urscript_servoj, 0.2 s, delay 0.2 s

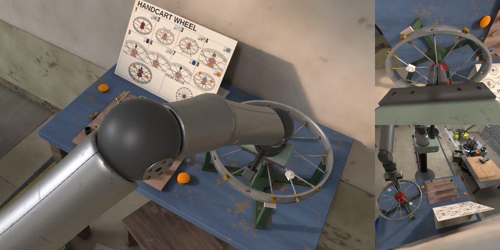R joints 38 44 13 83 3 35 -32, 647 -290 170, 37 1 -93, 0 100 0, 1. Torso joints 550. Camera 37 -334 916, 61 26 -75, 48 -87 9
servoj([0.6573, 0.7686, 0.2322, 1.4518, 0.0469, 0.6068, -0.5537])
rq_move(252)
set_torso([0.550])

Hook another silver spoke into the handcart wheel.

servoj([0.5994, 0.8091, 0.1779, 1.3737, 0.0081, 0.7147, -0.5020])
rq_move(254)
